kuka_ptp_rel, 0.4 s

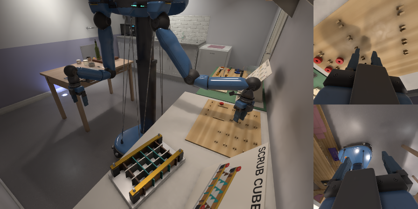R joints 4 -4 119 0 -115 -4, 402 -237 877, -1 0 -100, 0 -100 0, 94. L joints 88 32 69 0 -101 -40, 110 759 877, -1 0 -100, 74 -67 0, 37. Torso joints 701. Base. Camera 949 614 1400, -77 -37 -53, -44 90 1

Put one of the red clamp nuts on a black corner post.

R: PTP_REL {A1 -0.06, A2 1.90, A3 -3.08, A4 -0.02, A5 0.35, A6 0.05}
L: PTP_REL {A1 -1.50, A2 -0.04, A3 -0.10, A4 -0.84, A5 0.16, A6 1.33}
SET_base({forward -90.5, left 6.1, turn_left -0.16})
